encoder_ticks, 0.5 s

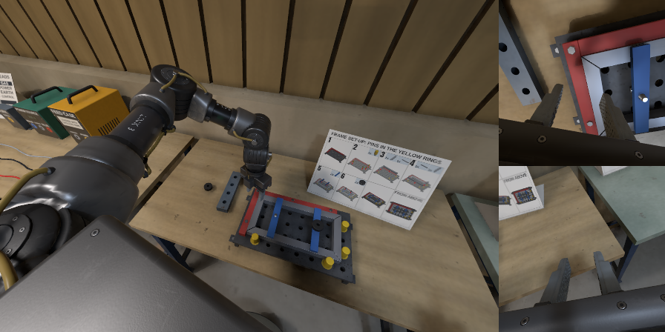R joints 63 100 -123 132 25 -29 -109, 365 -501 183, 79 0 -61, 0 -100 0, 34. L joints 94 29 -119 100 -63 -1 -35, 510 237 132, 0 0 -100, -25 -97 0, 52. Torso joints 831. Base. Camera 120 40 728, 61 35 -72, 50 -87 0
2766,3191,648,3553,2330,1720,813,34,3117,2383,695,3190,1335,2034,1652,52,831,0,0,2048

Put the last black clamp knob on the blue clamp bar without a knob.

2766,3191,648,3552,2330,1720,814,34,3106,2485,680,3170,1344,2030,1780,52,831,0,0,2048
